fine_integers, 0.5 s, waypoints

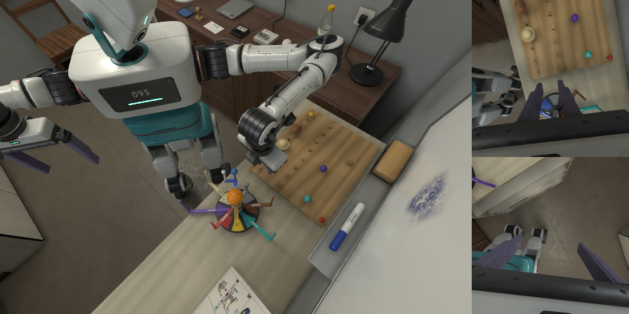R 283 -233 275, 0 0 -100, 0 -100 0, 128. L 367 319 184, -10 17 -98, 86 52 0, 34. Base. Camera 636 200 785, -47 5 -88, 19 98 -5
28327,-23339,27489,-31395,1,18,12800,36657,31929,18432,-14571,-25808,-1518,3433,0,0,0

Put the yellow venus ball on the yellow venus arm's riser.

28332,-23359,27480,-31409,0,7,12800,24173,47236,12566,-13053,-26505,-1321,3433,-1,-5,-1
